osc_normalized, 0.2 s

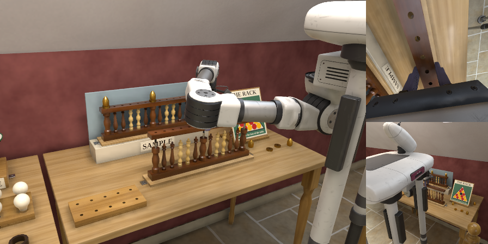R 660 56 188, 1 2 -100, -98 20 0, 38. Base. Camera -121 853 635, 70 -61 -36, -65 -76 3

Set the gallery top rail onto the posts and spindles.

[-0.004, 0.002, -0.040, -0.002, -0.016, 0.000, 0.99, 0.000, 0.000, 0.000]
